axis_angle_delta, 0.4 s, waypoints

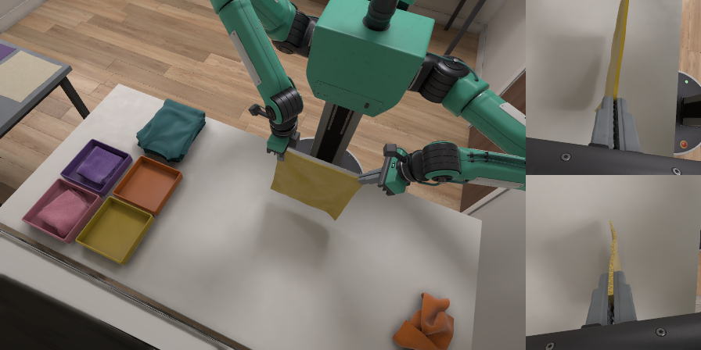R 470 -111 274, 0 7 -100, -100 1 0, 3. L 465 129 307, 0 -58 -82, -100 0 0, 3. Base. Camera 977 18 1049, -47 -17 -86, -40 91 4

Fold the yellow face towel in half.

right position: 0.0 0.0 0.0; rotation: 0.27 -0.02 0.96 0.1; gripper: 0.3
left position: 0.0 0.0 0.0; rotation: 0.53 0.05 -0.85 0.1; gripper: 0.3
base: 0.0 0.0 0.0
